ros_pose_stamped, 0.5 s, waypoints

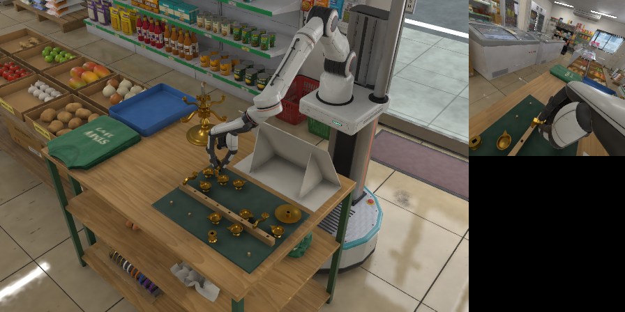R 807 11 1025, 28 6 -96, 29 -96 3, 2, tips 22 53 175, 33 76 178, 9 76 177, -15 61 79, -31 60 72. Base. Camera 1680 959 2041, -56 -56 -61, -70 71 -1
pose: {position: {x: 0.8066, y: 0.0112, z: 1.0251}, orientation: {x: -0.978, y: -0.148, z: -0.145, w: 0.006}}
gripper: {position: 0.0022}
thumb: {thumb_x: 0.0219, thumb_y: 0.0526, thumb_z: 0.1752}
index: {index_x: 0.0328, index_y: 0.0763, index_z: 0.1776}
middle: {middle_x: 0.0095, middle_y: 0.0760, middle_z: 0.1768}
ring: {ring_x: -0.0145, ring_y: 0.0613, ring_z: 0.0794}
little: {little_x: -0.0314, little_y: 0.0599, little_z: 0.0723}
base: {forward: 0.0000, left: 0.0000, turn_left: 0.000}

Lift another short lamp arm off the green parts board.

pose: {position: {x: 0.7780, y: -0.0415, z: 1.0906}, orientation: {x: -0.934, y: -0.326, z: -0.143, w: 0.033}}
gripper: {position: 0.0000}
thumb: {thumb_x: 0.0243, thumb_y: 0.0717, thumb_z: 0.1684}
index: {index_x: 0.0306, index_y: 0.0653, index_z: 0.1733}
middle: {middle_x: 0.0083, middle_y: 0.0660, middle_z: 0.1726}
ring: {ring_x: -0.0149, ring_y: 0.0618, ring_z: 0.0790}
little: {little_x: -0.0308, little_y: 0.0598, little_z: 0.0724}
base: {forward: 0.0000, left: -0.0002, turn_left: 0.000}
